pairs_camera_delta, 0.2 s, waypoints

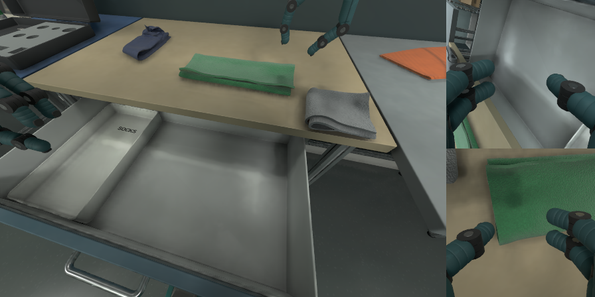R 166 -232 318, -27 47 84, -92 -38 -8, 48, tips 0 -33 146, 12 32 147, -12 32 147. L -254 -26 201, 78 52 35, -63 57 53, 48, tips 0 33 145, 12 -32 147, -12 -32 147. Base. Head 15 54. Camera 373, 0 -59 -81

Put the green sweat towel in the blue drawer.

R: position x=+0 y=+0 z=+0 rotation rx=+0.1 ry=+0.0 rz=+0.0 grip=+1 thumb thumb_x=+0 thumb_y=+0 thumb_z=+0 index index_x=+0 index_y=+0 index_z=+0 middle middle_x=+0 middle_y=+0 middle_z=+0 | L: position x=+25 y=-45 z=+19 rotation rx=+3.5 ry=-2.3 rz=+4.2 thumb thumb_x=+0 thumb_y=+0 thumb_z=+0 index index_x=+0 index_y=+0 index_z=+0 middle middle_x=+0 middle_y=+0 middle_z=+0 | base forward=+0 left=+0 turn_left=+0.0 | head pan=+0.0 tilt=-0.1
